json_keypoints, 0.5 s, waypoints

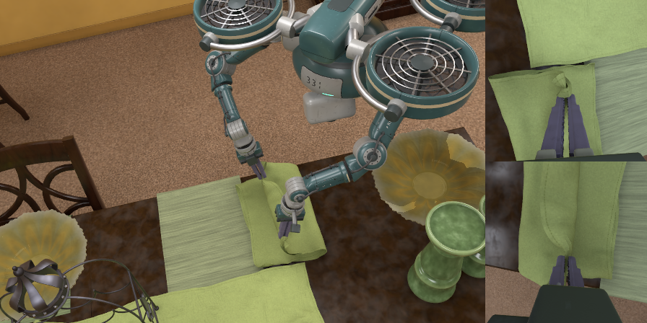R 248 -163 117, -4 26 -96, 70 -68 -21, 5. L 405 20 118, 22 -13 -97, 65 -72 24, 5. Camera 976 459 1510, -43 -41 -80, -56 82 -12
{"right": {"points": [252.2, -194.9, 232.4, 239.0, -154.7, 119.4, 256.4, -171.6, 114.1]}, "left": {"points": [378.8, 35.6, 233.7, 412.9, 11.3, 120.6, 396.7, 29.3, 114.6]}}

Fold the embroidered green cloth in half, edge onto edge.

{"right": {"points": [252.3, -195.0, 233.4, 239.2, -154.9, 120.4, 256.2, -171.4, 115.1]}, "left": {"points": [379.4, 35.0, 234.7, 412.0, 12.3, 121.0, 399.0, 26.8, 116.2]}}
